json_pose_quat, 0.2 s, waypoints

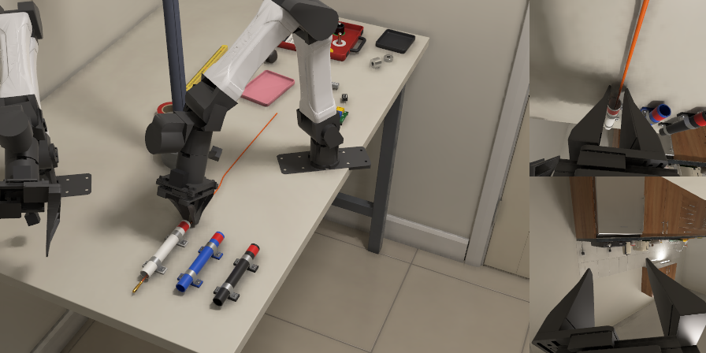R 355 -298 910, 95 2 -31, -8 98 -18, 75. L 213 -2 814, 34 -26 -91, 61 79 0, 20. Camera 1327 -48 1836, -76 13 -64, 17 99 1
{"right": {"position": [0.355, -0.298, 0.910], "rotation": [0.585, -0.085, 0.805, -0.049], "gripper": 0.075}, "left": {"position": [0.213, -0.002, 0.814], "rotation": [0.206, 0.313, 0.924, -0.068], "gripper": 0.020}}

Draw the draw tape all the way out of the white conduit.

{"left": {"position": [0.213, -0.003, 0.814], "rotation": [0.206, 0.315, 0.924, -0.070], "gripper": 0.013}}
